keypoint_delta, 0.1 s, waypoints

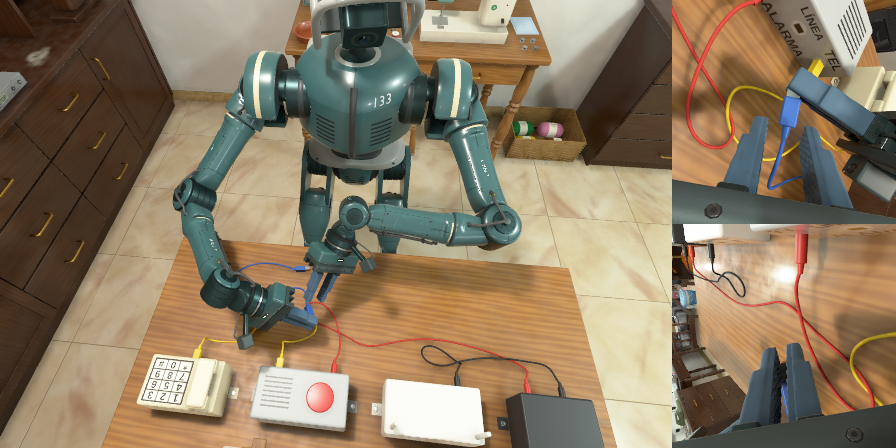R -73 787 269, 79 60 -12, -61 76 -21, 7. L -62 769 323, -41 70 -59, -73 -64 -25, 27. Base. Camera 888, -2 83 56, 100 2 0

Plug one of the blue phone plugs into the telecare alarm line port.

R500501500496505499504495502 L490511488500501500500501500 B500500500
